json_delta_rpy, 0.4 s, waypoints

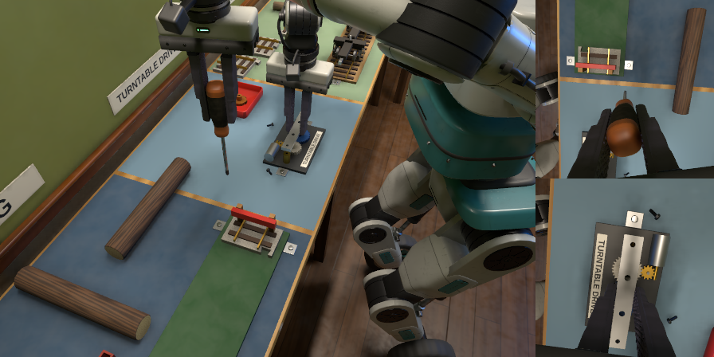R 375 -71 862, 1 -1 -100, 92 -39 1, 21. L 520 119 1055, 0 0 -100, 98 -18 0, 29. Base. Camera 450 640 1455, -1 -68 -73, -100 3 -2

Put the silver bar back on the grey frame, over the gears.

{"right": {"position": {"x": 0.4, "y": 0.1, "z": -4.9}, "rotation": {"roll": 0.3, "pitch": 0.2, "yaw": 0.0}, "grip": 0.00}, "left": {"position": {"x": -0.1, "y": 0.1, "z": 0.2}, "grip": 0.00}, "base": {"forward": 0.1, "left": 0.2, "turn_left": 0.0}}
